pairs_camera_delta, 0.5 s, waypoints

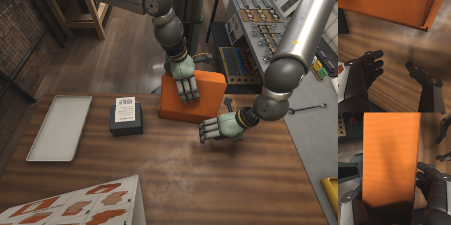R 82 -98 599, 36 50 79, -4 85 -52, 90, tips 0 -52 145, 23 55 147, 0 55 147, -23 56 146. L 152 87 580, -44 44 78, 90 21 38, 48, tips 0 33 145, 23 -33 146, 0 -32 146, -23 -33 147. Base. Camera 612, 2 -52 -86

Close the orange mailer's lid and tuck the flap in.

R: position x=+1 y=+0 z=+3 rotation rx=+0.8 ry=-0.3 rz=-0.4 grip=-13 thumb thumb_x=+0 thumb_y=+0 thumb_z=+1 index index_x=+0 index_y=-2 index_z=+0 middle middle_x=+0 middle_y=-4 middle_z=+0 ring ring_x=+0 ring_y=-3 ring_z=+1 | L: position x=+48 y=-20 z=-12 rotation rx=+10.9 ry=-11.3 rz=-6.5 grip=+44 thumb thumb_x=+0 thumb_y=+24 thumb_z=+0 index index_x=+0 index_y=-22 index_z=+0 middle middle_x=+0 middle_y=-23 middle_z=+0 ring ring_x=+0 ring_y=-22 ring_z=+0 | base forward=+0 left=+0 turn_left=+0.0
